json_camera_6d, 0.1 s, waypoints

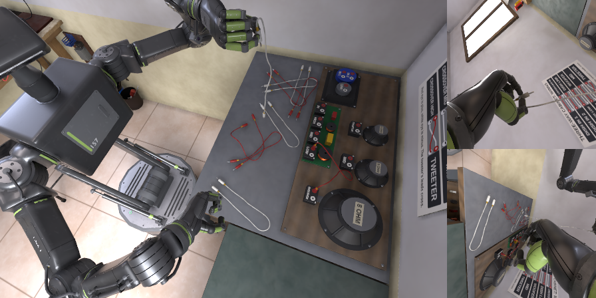R 2 164 576, 82 19 54, -20 -80 57, 10, tips 17 29 106, 18 65 107, 6 44 74, -10 40 66, -21 39 60. L 82 -245 467, 99 8 -7, 11 -89 44, 0, tips 17 -36 106, 19 -56 107, 7 -45 63, -10 -43 56, -22 -42 51. Base. Camera 807, -9 -46 -88
{"right": {"position": [0.002, 0.164, 0.576], "rotation": [-0.542, 0.574, 0.614, -0.195, -0.796, 0.572], "gripper": 0.010, "thumb": [0.017, 0.029, 0.106], "index": [0.018, 0.065, 0.107], "middle": [0.006, 0.044, 0.074], "ring": [-0.010, 0.040, 0.066], "little": [-0.021, 0.039, 0.060]}, "left": {"position": [0.082, -0.245, 0.467], "rotation": [0.027, 0.450, 0.893, 0.106, -0.889, 0.445], "gripper": 0.000, "thumb": [0.017, -0.036, 0.106], "index": [0.019, -0.056, 0.107], "middle": [0.007, -0.045, 0.063], "ring": [-0.010, -0.043, 0.056], "little": [-0.022, -0.042, 0.051]}, "base": [0.000, 0.000, 0.000]}

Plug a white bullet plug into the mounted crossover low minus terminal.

{"right": {"position": [0.001, 0.165, 0.576], "rotation": [-0.542, 0.572, 0.615, -0.191, -0.797, 0.573], "gripper": 0.011, "thumb": [0.017, 0.029, 0.106], "index": [0.018, 0.066, 0.107], "middle": [0.006, 0.044, 0.074], "ring": [-0.010, 0.040, 0.066], "little": [-0.021, 0.039, 0.060]}, "left": {"position": [0.083, -0.243, 0.468], "rotation": [0.026, 0.451, 0.892, 0.106, -0.889, 0.446], "gripper": 0.000, "thumb": [0.018, -0.039, 0.105], "index": [0.020, -0.052, 0.105], "middle": [0.007, -0.045, 0.064], "ring": [-0.010, -0.043, 0.057], "little": [-0.021, -0.041, 0.052]}, "base": [0.000, 0.000, 0.000]}
